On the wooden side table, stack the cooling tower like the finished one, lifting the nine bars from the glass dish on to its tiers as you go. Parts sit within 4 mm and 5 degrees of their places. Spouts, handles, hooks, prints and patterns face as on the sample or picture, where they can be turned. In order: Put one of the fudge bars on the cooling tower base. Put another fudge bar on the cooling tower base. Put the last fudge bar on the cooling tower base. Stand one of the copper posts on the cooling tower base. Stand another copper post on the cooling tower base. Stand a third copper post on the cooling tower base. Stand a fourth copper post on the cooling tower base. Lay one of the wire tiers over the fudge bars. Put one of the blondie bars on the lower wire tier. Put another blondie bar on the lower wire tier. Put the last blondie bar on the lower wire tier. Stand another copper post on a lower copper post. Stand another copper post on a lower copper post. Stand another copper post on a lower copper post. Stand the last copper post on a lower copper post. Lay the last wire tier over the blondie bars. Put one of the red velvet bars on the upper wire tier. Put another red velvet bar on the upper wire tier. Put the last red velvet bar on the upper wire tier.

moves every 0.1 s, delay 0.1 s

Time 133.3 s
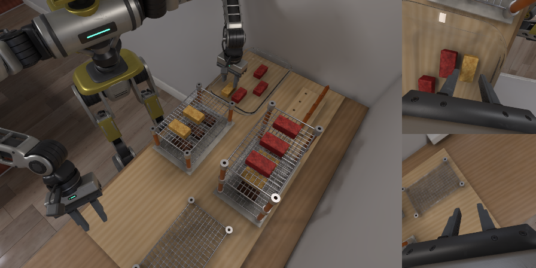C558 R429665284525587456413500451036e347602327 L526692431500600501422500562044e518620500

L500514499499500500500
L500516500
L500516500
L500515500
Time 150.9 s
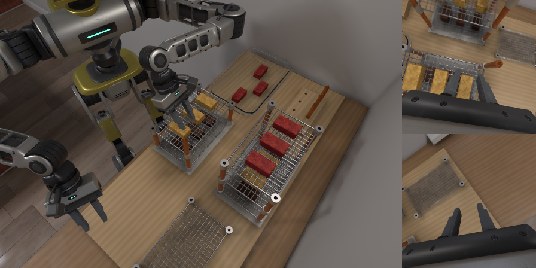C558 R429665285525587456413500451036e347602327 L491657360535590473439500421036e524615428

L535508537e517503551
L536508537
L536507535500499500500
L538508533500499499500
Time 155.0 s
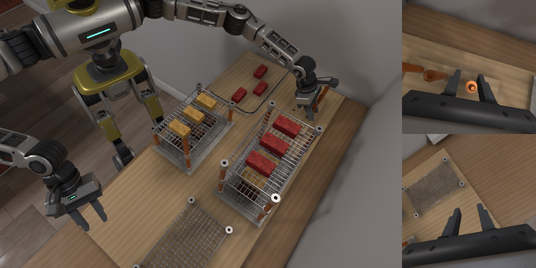C558 R429665284525587456413500451036e347602327 L606695390541587472443500418015e529633451

hold
hold
hold
L500488500
L499474499
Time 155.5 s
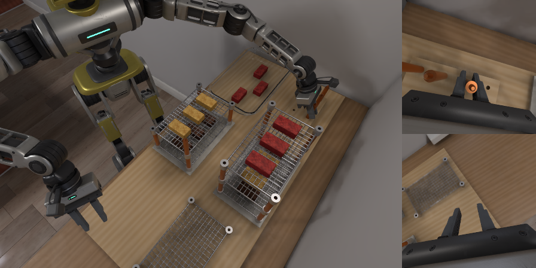C558 R429665284525587456413500451036e347602327 L606694390541587472443500418015e529632452

L496461499500501500500e503480513
L491453499500503500500e503477518
L482452499500504500500
L473456498500504500500
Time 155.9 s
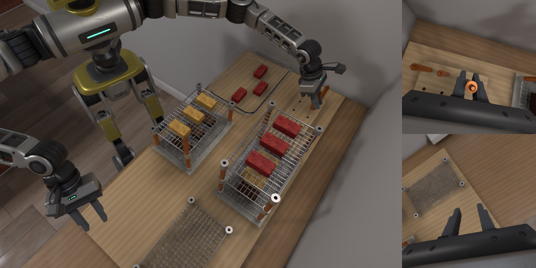C558 R429665284525587456413500451036e347602327 L601674390540586470440500420015e530623460

L464463496500503500500
L458470495500503501500
L453479495500504501500
L449486495500504501500
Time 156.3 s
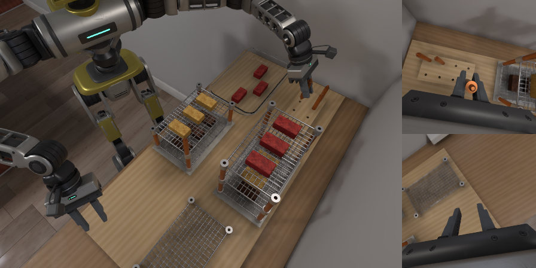C558 R429665284525587456413500451036e347602327 L583661388539586468436500423015e530619470

L447491495500504500500
L447495494500504500500
L447498493500504501500
L446499493500504501500
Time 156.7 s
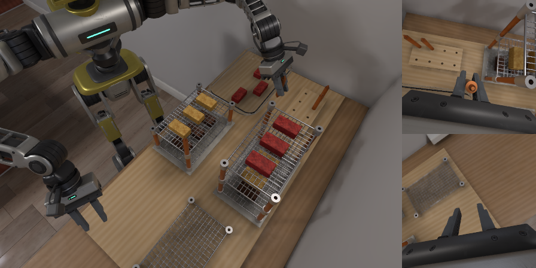C558 R429665284525587456413500451036e347602327 L560658386537586466432500427015e529618476

L446499492500504501500e499495498
L447498491500504501500e502496492
L447498489501504501500e503498486
L447499488501504501500e504498481
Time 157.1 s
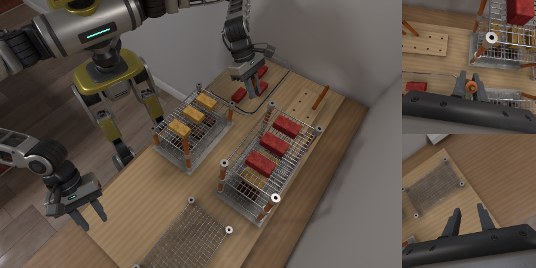C558 R429665285525587456413500451036e347602327 L536657383535587464428500431015e529617473

L448499487500504500500e504498477
L448498487500504500500e503497470
L449498486500504500500e502495465
L449498484500504501500
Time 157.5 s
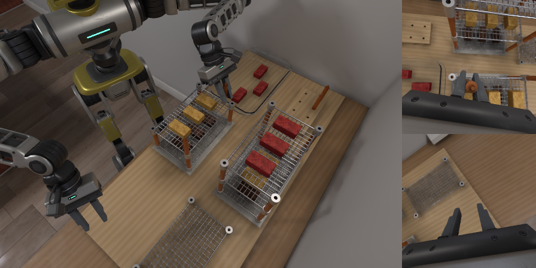C558 R429665285525587456413500451036e347602327 L513656377533586462424501435015e530616461

L449498483500503501500
L450498483500503500500
L450498482500504500500
L450497481500504500500e485493448
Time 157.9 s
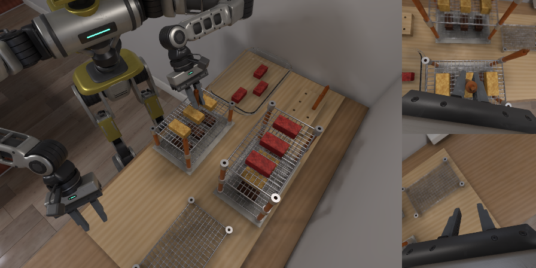C558 R429665284525587456413500451036e347602327 L490655370531587460420500439015e527614439

L450497481500504500500e480490449
L451499482500504500500
L452504482500504501500
L455509483500504501500
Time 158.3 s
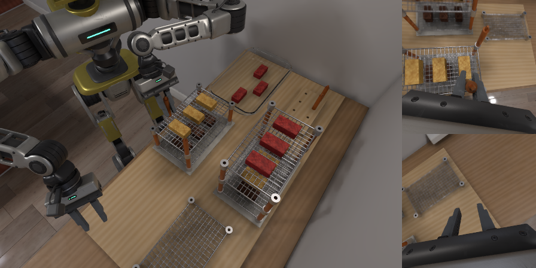C558 R429665284525587456413500451036e347602327 L470655363529587459417501444015e520611422

L468518488500503500500
L483522494500502500500
L494514498
hold
